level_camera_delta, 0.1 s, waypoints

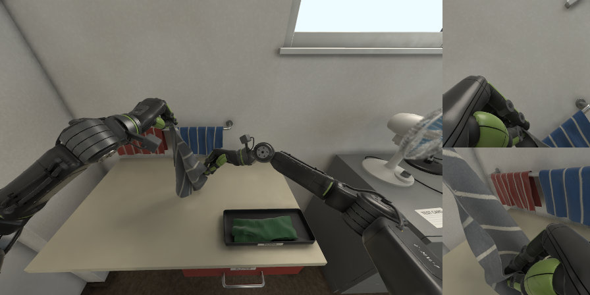R -60 380 401, -74 54 -40, -51 -6 86, 0, tips 12 43 125, 21 52 126, 4 53 126, -13 47 122, -27 49 109. L -153 198 426, 22 68 70, -20 74 -65, 0, tips 12 -43 124, 22 -48 125, 2 -48 125, -13 -47 122, -28 -49 109. Base. Head 0 34. Camera 1380, 0 57 82, 100 0 0

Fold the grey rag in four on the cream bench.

R507495499506499497500t507530485i499480491m500491495r500500500l500501500 L499502498500501500500t506472486i497516493m503509496r500499500l500499500 B500500500
